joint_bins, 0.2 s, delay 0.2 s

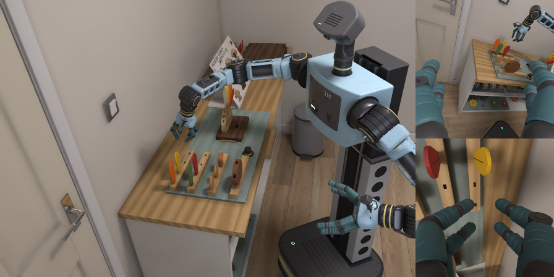R joints 77 42 -73 80 61 -96 68, 590 -299 201, 18 -26 -95, 81 -52 29, 26, tips 19 -21 131, 19 21 131, -19 21 131, -19 -21 131. L joints -34 35 64 117 126 -84 52, 341 395 321, 63 -74 -23, -66 -67 35, 112, tips 19 66 131, 19 -66 131, -19 -66 131, -19 66 131. Torso joints 714. Base. Camera 824 1017 1125, -20 -79 -58, -94 32 -10

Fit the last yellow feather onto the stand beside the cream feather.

128 120 128 117 126 131 126 60 128 128 128 128 128 128 128 128 128 128 128 128 128 128 128 128 128 128 128 255 128 128 128 128 128 128 128 128 128 128 128 128 128 128 128 128
